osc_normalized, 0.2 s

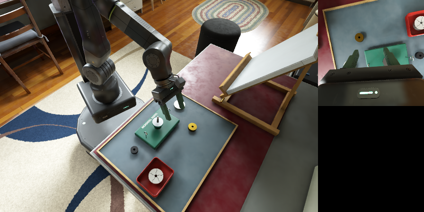R 490 148 113, 45 9 -89, 21 -98 1, 68. Camera 797 -129 670, -51 34 -79, 54 84 1

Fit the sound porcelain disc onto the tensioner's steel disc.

[-0.185, 0.220, -0.017, -0.001, 0.010, 0.113, -0.24]
